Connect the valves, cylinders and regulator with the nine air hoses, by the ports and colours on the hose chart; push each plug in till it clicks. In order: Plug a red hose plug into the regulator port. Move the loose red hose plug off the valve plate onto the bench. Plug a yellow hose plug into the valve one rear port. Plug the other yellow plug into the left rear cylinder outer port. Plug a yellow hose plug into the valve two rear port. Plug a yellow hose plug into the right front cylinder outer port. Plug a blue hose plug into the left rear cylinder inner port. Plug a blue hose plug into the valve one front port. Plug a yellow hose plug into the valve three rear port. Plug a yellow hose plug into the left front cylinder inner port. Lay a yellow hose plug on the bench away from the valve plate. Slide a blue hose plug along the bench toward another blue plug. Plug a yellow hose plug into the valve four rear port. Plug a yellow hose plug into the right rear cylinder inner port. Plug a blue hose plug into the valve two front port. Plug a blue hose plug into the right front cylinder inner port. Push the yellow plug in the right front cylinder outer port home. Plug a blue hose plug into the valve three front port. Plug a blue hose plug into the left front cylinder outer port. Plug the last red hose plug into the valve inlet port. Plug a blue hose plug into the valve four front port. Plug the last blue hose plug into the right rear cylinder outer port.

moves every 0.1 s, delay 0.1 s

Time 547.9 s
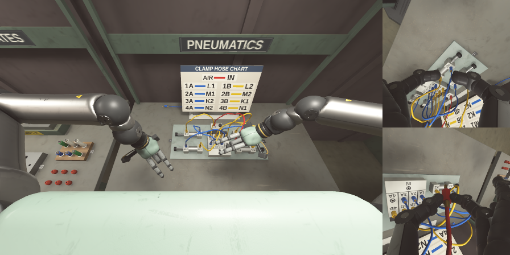C557 R547639310443582493423444469007t500487644i523578645m500512645r477582644e641547270 L460637302512599510443499582015t500517629i523398629m500484631r477399630e383559298 E500557

R512530506523484486500r500498500e497510507 L450518493498503503500e464487455
R513531507521484485500r500497501 L450518496498503503500e470482456
R512533508520483484500 L451517497498502503500e475489456
R509534510518483484500e491516518 L453517496498503503500
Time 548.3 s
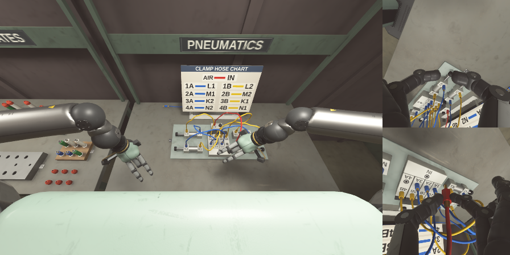C557 R553653313461592510427476437007t500487644i523577645m500512645r477579644e640551274 L439645300508599507447499585015t500517629i523398629m500484631r477399630e367556278 E500557

R502535514513487488500 L451518495498503503500
R493535517508493493500 L451518495498503503500
R487533520 L451518496497503503500
R485531520 L452518496497503503500
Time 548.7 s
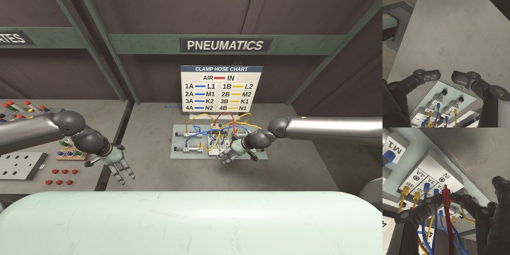C557 R553669320473594520437499423007t500487644i523577645m500512645r477578645e634558283 L417654299504600503451499587015t500517629i523398629m500484631r477399630e360555259 E500557

R486526517 L452518496498503503500
R489520512 L454517496498503503500
R494510505 L471510496
R499503501
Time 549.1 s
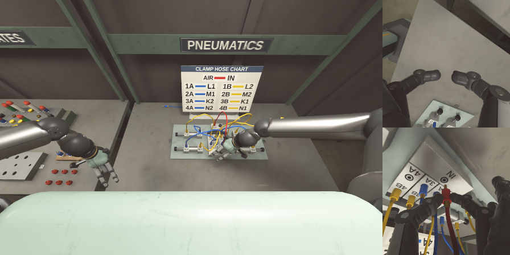C557 R548680327474594520437499423007t500487644i523577645m500512645r477578645e626565293 L397662297500600499454501589015t500517629i523398629m500484631r477399630e357555247 E500557

L501499499
hold
hold
hold
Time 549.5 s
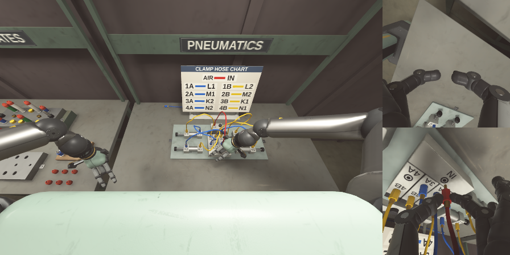C557 R548680327473594521436499423007t500487644i523577645m500512645r477578645e625566293 L396662297500600500454500589015t500517629i523398629m500484631r477399630e357555246 E500557

L501499499
R501499499 L503499499
R502500499
R502500499
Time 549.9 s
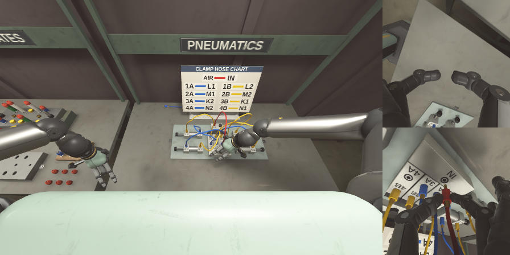C557 R548680327473594521436499423007t500487644i523577645m500512645r477578645e626566293 L397662297500600500454500589015t500517629i523398629m500484631r477399630e357555247 E500557

hold
hold
R501502500498500501500
R502505500496500501500
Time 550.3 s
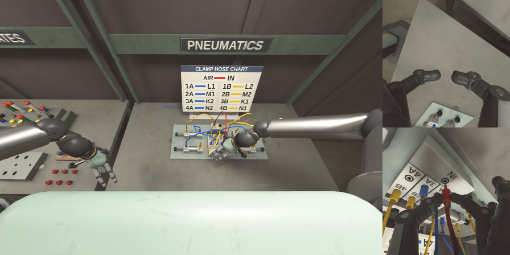C557 R548680327473594520436499423007t500487644i523577645m500512645r477578645e626566293 L397662297500600500454500589015t500517629i523398629m500484631r477399630e357555247 E500557

R501505500
R501504500
R501503499
R501504499
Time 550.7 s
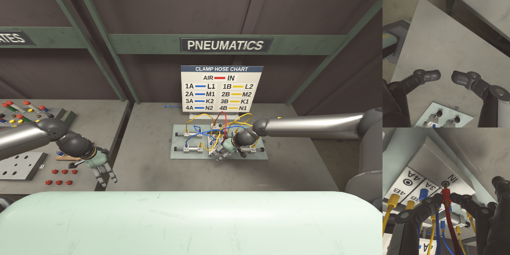C557 R548683327473595517436496423007t500487644i523577645m500512645r477578645e625567294 L397662297500600500454500589015t500517629i523398629m500484631r477399630e357555247 E500557

R500505499
R500505499e497500504
hold
hold
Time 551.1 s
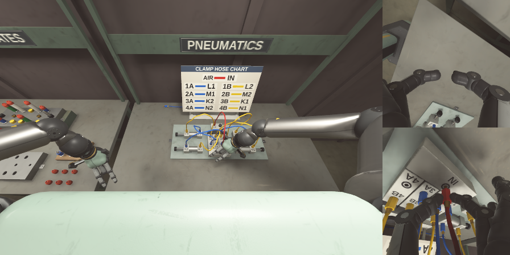C557 R548684328473595517436496423007t500487644i523577645m500512645r477578645e624567295 L397662297500600500454500589015t500517629i523398629m500484631r477399630e357555247 E500557

R501501499
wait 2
R501504499 L501499499
R501507498
R502510498t500527485m500459471
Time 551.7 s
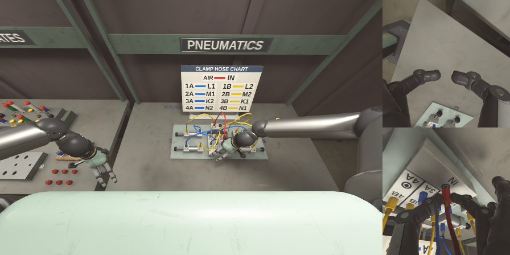C557 R548684328473595517436496423007t500487644i523577645m500512645r477578645e624567295 L397662297500600500454500589015t500517629i523398629m500484631r477399630e357555247 E500557

R502510498
R502511497m500458470
R502513497t500528484m500457469
Rt500530482
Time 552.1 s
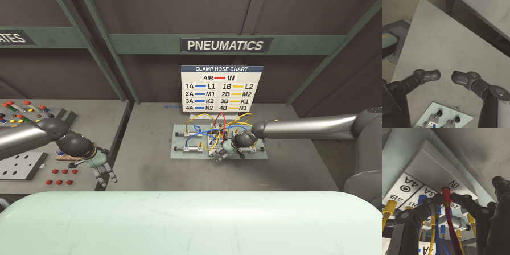C557 R549687328472594518436496423007t500487643i523577645m500512645r477578645e623569295 L397662298500600500454500589015t500517629i523398629m500484631r477399630e357555248 E500557

Rm500457470
hold
hold
hold
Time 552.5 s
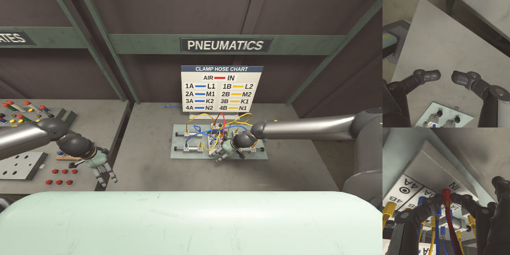C557 R549687328472594518436496423007t500488643i523577645m500513645r477578645e623569295 L397662298500600500454500589015t500517629i523398629m500484631r477399630e357555248 E500557

R502505497t500523488m500465479
R502503498t500508497m500487495
R501502498t500499500m500499500
Rm500499500
Rt500499500m500499500
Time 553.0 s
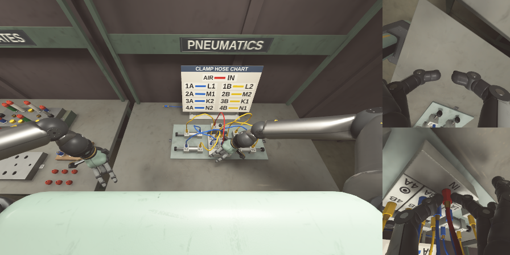C557 R549687328473595517436496423010t500486644i523577645m500514646r477578645e623569295 L397662297500600500454500589015t500517629i523398629m500484631r477399630e357555247 E500557

R502501498m500500499
R504497496t500498500m500502500
R507493492t500492500i500508496m500507500r500508496
R511492489t500490501i500516491m500507501r500516491
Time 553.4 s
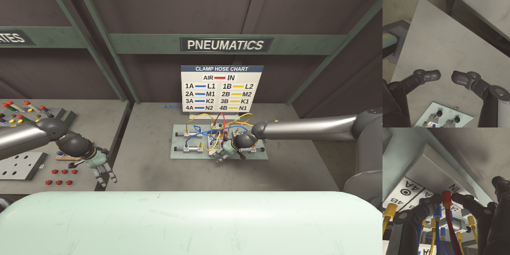C557 R550687326473595517437496423014t500484644i523577645m500516646r477578645e624569294 L397662297500600500454500589015t500517629i523398629m500484631r477399630e357555246 E500557

R515494485t500492501i500517490r500517490
R518494477t500496501i500516490r500515490
R519494470i500510493r500510492
R518493465i500507494r500507495e522499466
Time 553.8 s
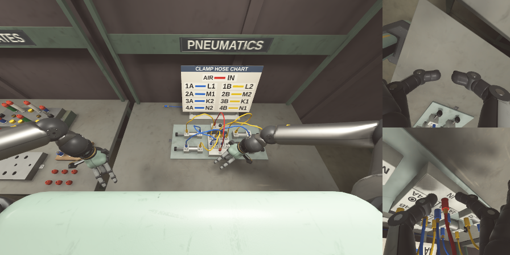C557 R556684319473595517436496423028t500476645i523597634m500522647r477597634e630567287 L397662297500600500454500589015t500517629i523398629m500484631r477399630e357555246 E500557

R516492461
R514490457
R511490459i500502498r500501499
R506494473
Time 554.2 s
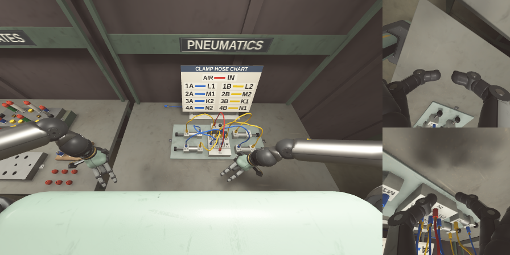C557 R563680302473595517436496423029t500476645i523601630m500522647r477602630e639565272 L397661297500600500454500589015t500517629i523398629m500484631r477399630e357555247 E500557

hold
hold
hold
hold
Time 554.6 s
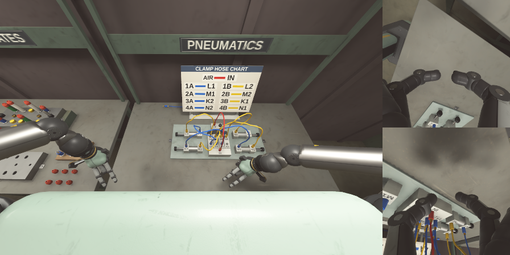C557 R564679298473595517436496423029t500476645i523602629m500522647r477603629e642564267 L397662297500600500454500589015t500517629i523398629m500484631r477399630e357555247 E500557

R501499498
B500501497
B501503489
B503505478
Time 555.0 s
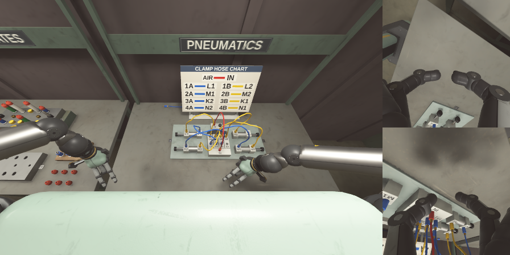C557 R564679298473595517436496423029t500476645i523602629m500522647r477603629e642564267 L397661297500600500454500589015t500517629i523398629m500484631r477399630e357555247 E500557

B505508466
B506510455
B507512446
B508514438
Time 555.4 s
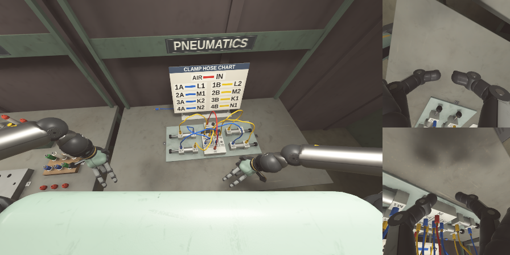C557 R564679298473595517436496423029t500476645i523602629m500522647r477603629e641564269 L397662297500600500454500589015t500517629i523398629m500484631r477399630e357555244 E500557

B508516431
B509517426
B510517424
B511518421
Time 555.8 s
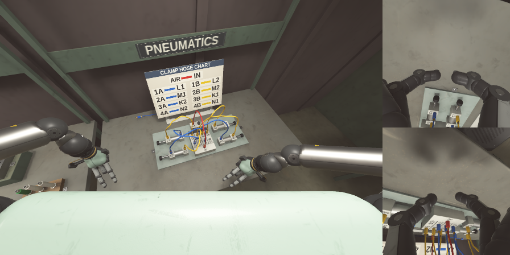C557 R564679298473595517436496423029t500476645i523602629m500522647r477603629e641564270 L397661297500600500454500589015t500517629i523398629m500484631r477399630e357555243 E500557

B510518423
B510517427
B509516430
B508514437
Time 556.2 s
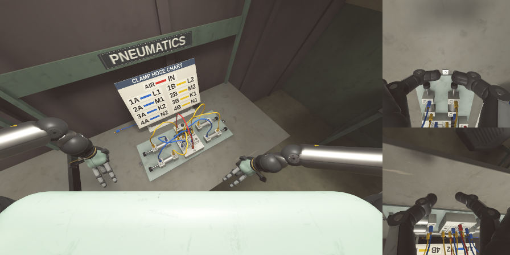C557 R564679298473595517436496423029t500476645i523602629m500522647r477603629e642564270 L397662297500600500454500589015t500517629i523398629m500484631r477399630e358555243 E500557

B507512445
B506511453
B504508465
B503505475
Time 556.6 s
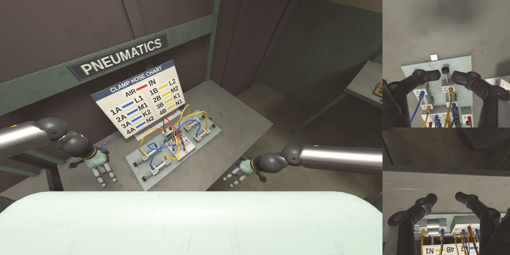C557 R564679297473595517436496423029t500476645i523602629m500522647r477603629e642564266 L397662297500600500454500589015t500517629i523398629m500484631r477399630e357555247 E500557

B502503488
hold
hold
hold
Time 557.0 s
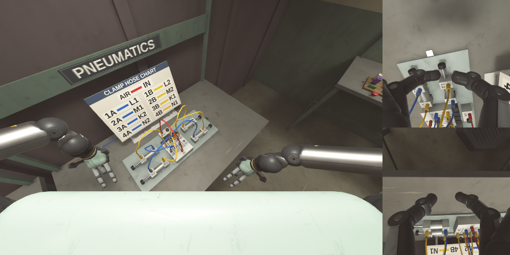C557 R564679297473595517436496423029t500476645i523602629m500522647r477603629e642564266 L397662297500600500454500589015t500517629i523398629m500484631r477399630e357555247 E500557

hold
hold
L485514505499498500500
L469529510499496499500
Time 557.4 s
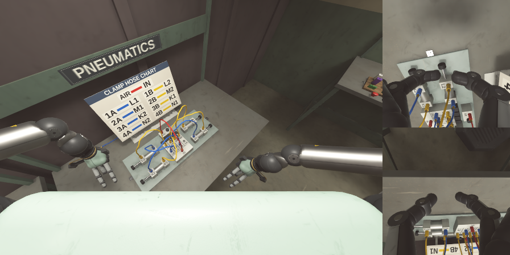C557 R564679298473595517436496423029t500476645i523602629m500522647r477603629e642564267 L394664298500600499453501588015t500517629i523398629m500484631r477399630e357555248 E500557

L462535512499495499500
L461535513499495499500
L462532516499495499500
L463528520499494499500
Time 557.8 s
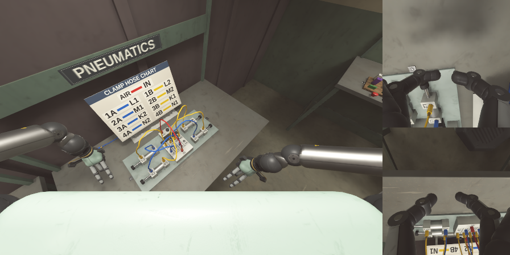C557 R564679298473595517436496423029t500476645i523602629m500522647r477603629e642564266 L380677303502600497448503585015t500517629i523398629m500484631r477399630e358558251 E500557

L463526524500494500500
L464523527500495500500
L463520529499495500500
L462517531499495500500e520517539
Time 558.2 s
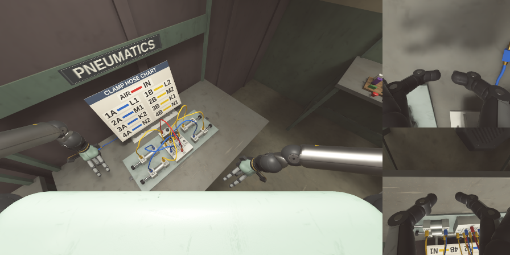C557 R564679298473595517436496423029t500476645i523602629m500522647r477603629e642564266 L363689314504600496441505581015t500517629i523398629m500484631r477399630e362564262 E500557

L466513530499495500500
L468510529499495500500
L477506520500497501500
L489501509
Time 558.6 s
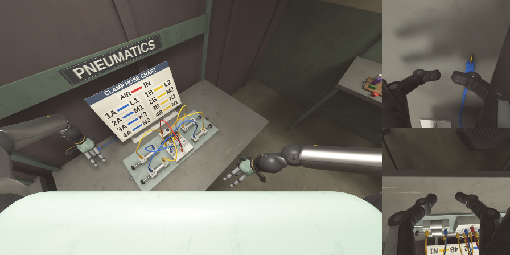C557 R564679297473595517436496423029t500476645i523602629m500522647r477603629e642564266 L349695327506600494436508576015t500517629i523398629m500484631r477399630e372573279 E500557

hold
hold
L500498499
L494502502500497500500
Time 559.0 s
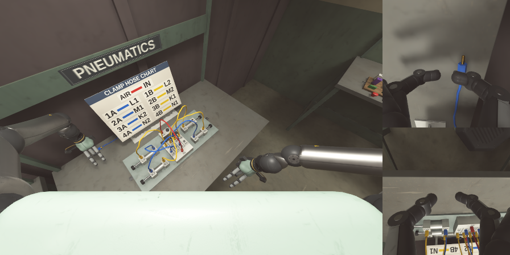C557 R564679297473595517436496423029t500476645i523602629m500522647r477603629e642564266 L347695328504600495436507576015t500517629i523398629m500484631r477399630e374575282 E500557

L484509505500493500500e522522519
L481513507500492500500e532530522
L487511505e529529516
L494509502501498501500
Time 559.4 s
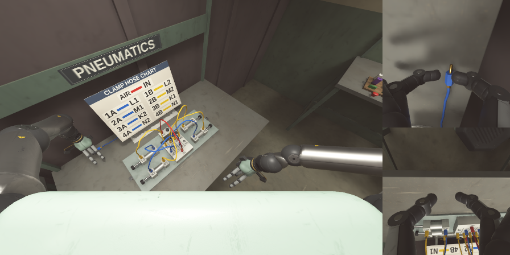C557 R564679297473595517436496423029t500476645i523602629m500522647r477603629e642564266 L341699330506600495430508571015t500517629i523398629m500484631r477399630e382582288 E500557

L498510499
L501509499
hold
hold
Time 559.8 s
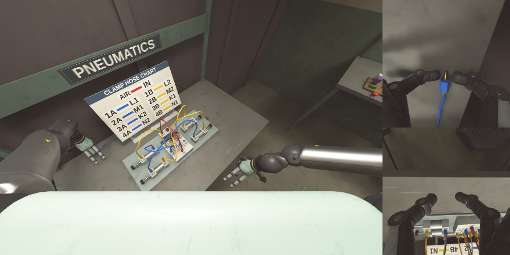C557 R564679297473595517436496423029t500476645i523602629m500522647r477603629e642564266 L340703331505600495429507570015t500517629i523398629m500484631r477399630e390591290 E500557

hold
hold
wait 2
L501498497
hold
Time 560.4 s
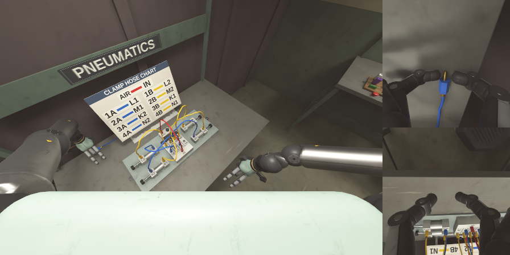C557 R564679297473595517436496423029t500476645i523602629m500522647r477603629e642564266 L340704331505600495429507570015t500517629i523398629m500484631r477399630e390592290 E500557

hold
Lm500501500
Lt500496501m500505500
hold
Lt500495500m500505500
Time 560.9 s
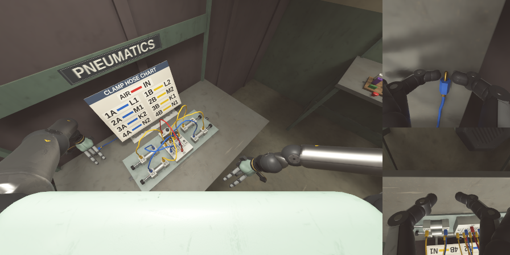C557 R564679297473595517436496423029t500476645i523602629m500522647r477603629e642564266 L340703330505600495429507570013t500516629i523398629m500485631r477399630e389591289 E500557

Lt500496500m500505500
Lt500496500m500505500
Lt500496500m500505500
Lt500499499m500503498
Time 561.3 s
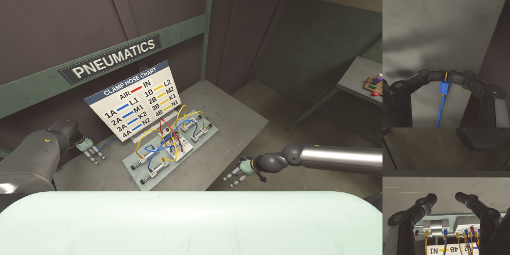C557 R564679297473595517436496423029t500476645i523602629m500522647r477603629e642564266 L340703330505600495429507570003t500512630i523398629m500491631r477399630e389591289 E500557

Lt500492493i500502502m500515489r500501501
Lt500486488i500504503m500524480r500504503
L501498498t500483486i500506505m500527477r500507506
L501494497t500484488i500506505m500526478r500507505
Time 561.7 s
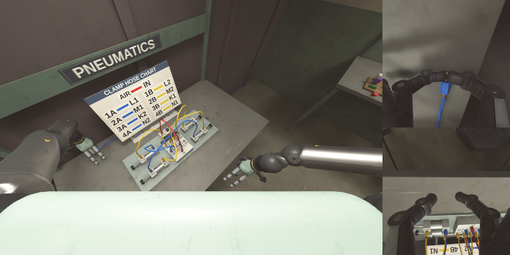C557 R564679297473595517436496423029t500476645i523602629m500522647r477603629e642564266 L340703330505600495429507570000t500510628i523399630m500494629r477400632e389591289 E500557

L500488495t500483488i500506505m500527478r500506505
L498487485i500507505r500507505
L496490474i500507504m500527477r500507504
L494491464499500499500i500507504r500504503
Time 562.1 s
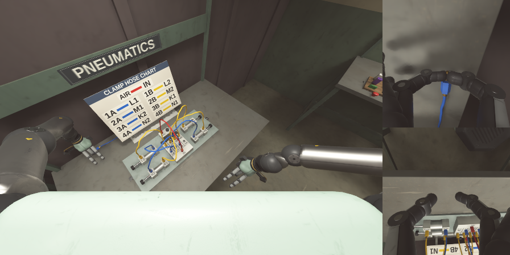C557 R564679297473595517436495423029t500476645i523602629m500522647r477603629e642564265 L339700328504600495428506570000t500509628i523407636m500494630r477408638e382584286 E500557

L493492457i500507504r500504502
L494489454500499500500r500504502
L497484456501498500500i500505503r500502501
L498478457500497499500i500505503r500503501
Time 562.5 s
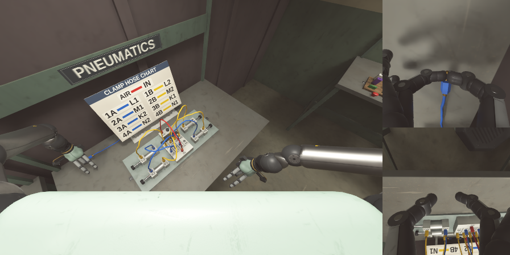C557 R564679297473595517436496423029t500476645i523602629m500522647r477603629e642564266 L336697311504600495428507569000t500509628i523415641m500494630r477415642e367573270 E500557

L500475459500496499500
L501470464500497499500i500505503r500503502
L502465467500497500500r500504502
L503463471500497500500
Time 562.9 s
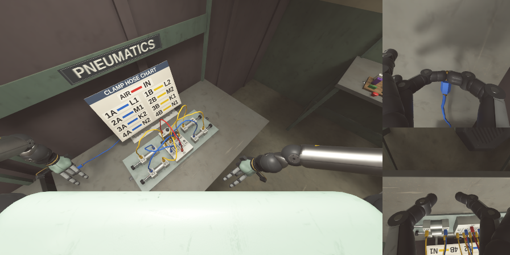C557 R564679298473595517436496423029t500476645i523602629m500522647r477603629e642564266 L336686294505600496425506566000t500509628i523420644m500494630r477418643e359561251 E500557

L503461474500497499500r500501500
L503459478499497499500r500501500
L502457483499497499500
L501455486500497499500
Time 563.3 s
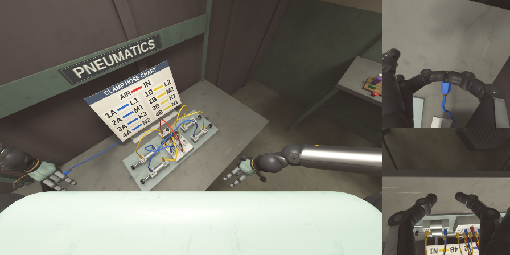C557 R564679298473595517436496423029t500476645i523602629m500522647r477603629e642564267 L337669284505600496422506562000t500509628i523422645m500494630r477421645e356551234 E500557

L501456489500497500500
L501469493
L501488497
hold
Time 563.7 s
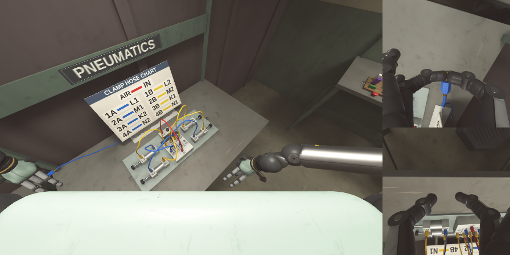C557 R564679298473595517436496423029t500476645i523602629m500522647r477603629e642564267 L337652279505600496420506559000t500509628i523422645m500494630r477422645e357544223 E500557

hold
hold
hold
L501499499
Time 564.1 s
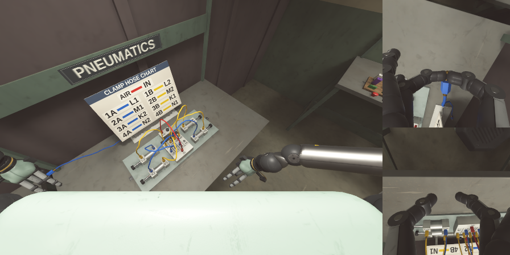C557 R564679298473595517436496423029t500476645i523602629m500522647r477603629e642564266 L337652279505600496420507559000t500509628i523422645m500494630r477422645e358544223 E500557

hold
hold
L500500499
hold
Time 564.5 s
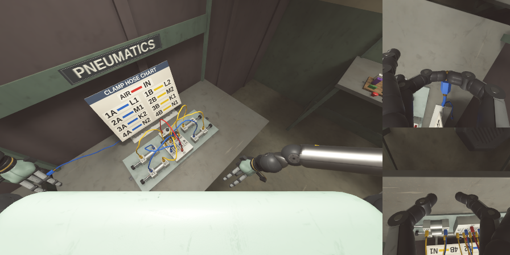C557 R564679298473595517436496423029t500476645i523602629m500522647r477603629e642564267 L337652279505600496420507559000t500509628i523422645m500494630r477422645e357545223 E500557

L501499499
hold
B500498503
B500493512
B500486524
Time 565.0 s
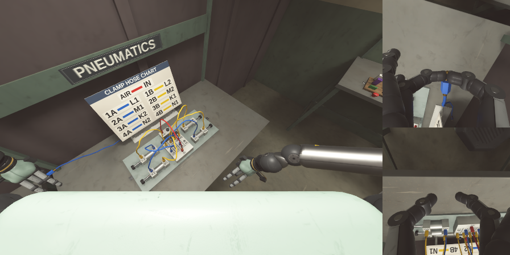C557 R564679298473595517436496423029t500476645i523602629m500522647r477603629e642564266 L337652279505600496420507559000t500509628i523422645m500494630r477422645e358545224 E500557

B501479536
B501473546
B502467556
B502463564
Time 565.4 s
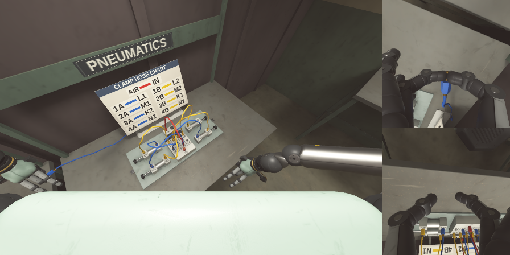C557 R565679298473595517436496423029t500476645i523602629m500522647r477603629e642564263 L338652279505600496420507559000t500509628i523422645m500494630r477422645e357544226 E500557

B503460571
B503457575
B504455578
B504455578
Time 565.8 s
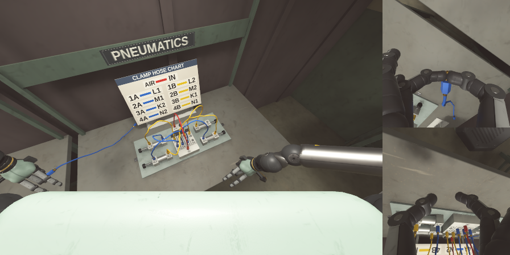C557 R564679298473595517436496423029t500476645i523602629m500522647r477603629e641564263 L337652279505600496420507559000t500510628i523422645m500494630r477422645e356545228 E500557

B504456576
B503459571
B502462566
B502467559
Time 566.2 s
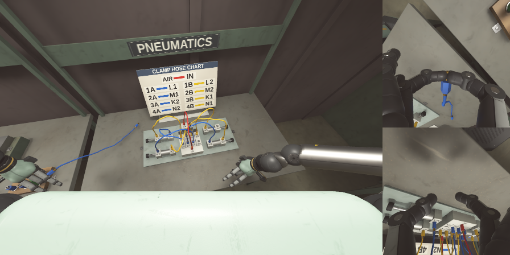C557 R564679298473595517436495423029t500476645i523602629m500522647r477603629e640564263 L337652279505600496420507559000t500510628i523422645m500494630r477422645e355545227 E500557

B502472550
B501477540
B500483529
B500490518
